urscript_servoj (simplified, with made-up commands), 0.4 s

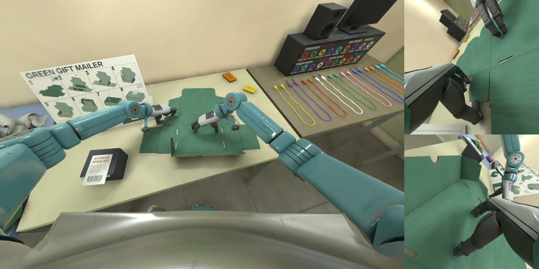R joints 48 11 -47 69 65 -69 -59, 506 -17 16, 7 1 -100, 0 100 1, 90, tips 15 -6 124, 21 99 125, 4 99 125. L joints 60 38 -78 70 86 -25 -38, 594 185 2, 24 -4 -97, -58 80 -17, 31, tips 14 -15 107, 16 -78 108, 6 -44 74. Torso joints 324. Base. Head 0 57. Camera 128 1 566, 54 0 -84, 0 -100 0
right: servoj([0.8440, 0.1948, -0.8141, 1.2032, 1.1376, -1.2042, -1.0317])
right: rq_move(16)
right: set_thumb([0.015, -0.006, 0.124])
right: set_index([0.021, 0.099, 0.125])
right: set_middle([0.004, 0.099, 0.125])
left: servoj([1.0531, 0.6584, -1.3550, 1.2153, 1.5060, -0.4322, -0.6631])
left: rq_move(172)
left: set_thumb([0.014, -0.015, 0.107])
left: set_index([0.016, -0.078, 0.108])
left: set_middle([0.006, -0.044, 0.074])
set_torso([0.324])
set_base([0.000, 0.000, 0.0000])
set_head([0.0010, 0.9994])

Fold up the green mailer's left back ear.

right: servoj([0.8275, 0.1896, -0.8174, 1.1555, 1.1375, -1.1857, -1.0568])
right: rq_move(56)
right: set_thumb([0.021, 0.007, 0.126])
right: set_index([0.022, 0.099, 0.125])
right: set_middle([0.003, 0.090, 0.127])
left: servoj([1.0914, 0.6475, -1.3960, 1.2481, 1.3771, -0.4552, -0.5149])
left: rq_move(179)
left: set_thumb([0.017, -0.017, 0.106])
set_torso([0.322])
set_base([0.000, 0.000, -0.0006])
